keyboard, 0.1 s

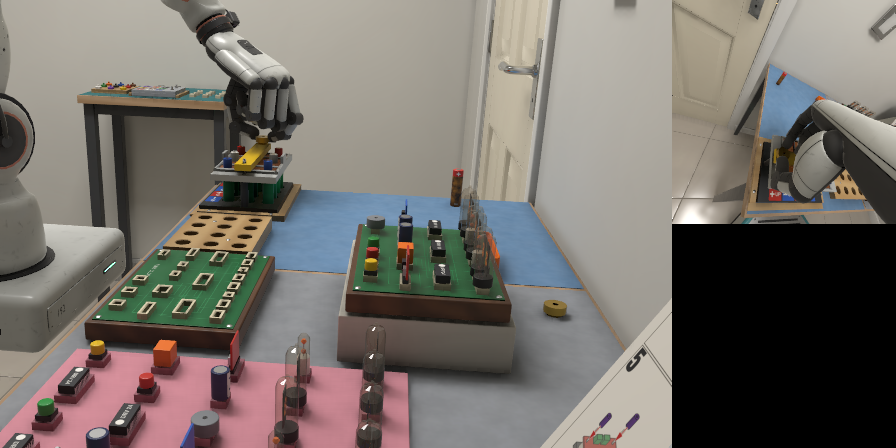R -122 249 1234, 0 100 1, 91 1 -42, 6, tips 24 46 153, 25 86 156, 9 61 101, -14 57 90, -30 56 81. Base. Camera 338, 1 31 95, 100 -4 0

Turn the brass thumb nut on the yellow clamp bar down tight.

> e12 x6 middle 0 -1 -2 ring 0 0 -1 little 0 0 -1
